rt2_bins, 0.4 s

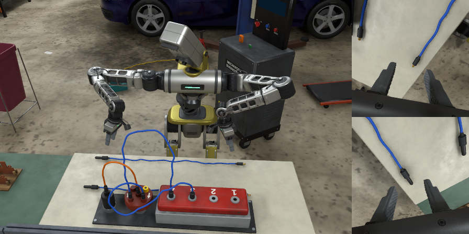R 275 -415 151, 9 -28 -96, 95 -25 16, 49. L 291 194 150, 11 25 -96, -97 -19 -16, 52. Base. Camera 1490 17 1185, -81 -6 -58, -6 100 -2

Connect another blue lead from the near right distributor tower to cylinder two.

0 113 116 93 80 166 156 136 106 151 93 179 161 99 136 128 128 128
